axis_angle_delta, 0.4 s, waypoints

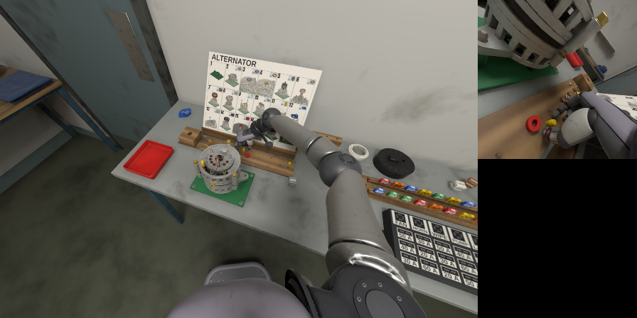R 594 -74 22, 0 0 -100, 19 98 0, 11, tips 12 23 104, 12 57 105, 5 37 62, -9 33 55. Base. Head -6 54. Camera 124 -9 614, 58 -6 -81, -10 -100 0

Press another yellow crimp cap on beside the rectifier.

position: 0.0 0.0 0.0; gripper: 0.4; thumb: 0.0 0.6 0.0; index: 0.0 -0.6 0.0; middle: 0.0 0.0 0.0; ring: 0.0 0.0 0.0
base: 0.0 0.0 0.0
